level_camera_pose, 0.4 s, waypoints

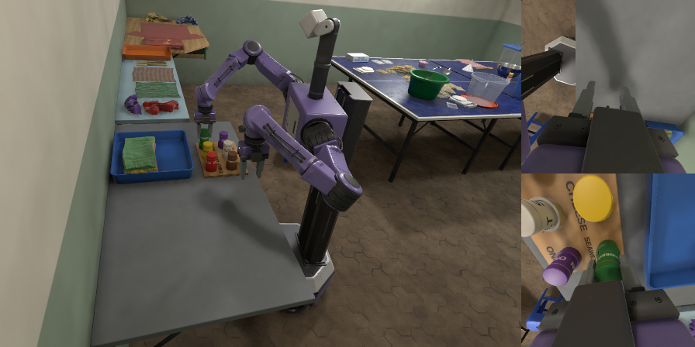R -185 766 1394, 0 100 0, -96 0 -29, 42. L 38 639 918, 0 100 0, -96 0 -29, 47. Base. Camera 1632, 6 57 82, 99 -11 0
R454691599500600500404500471042 L510660480500600500404500471047 B500500500

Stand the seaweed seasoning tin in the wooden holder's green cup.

R454693599500600500404500471037 L510660479
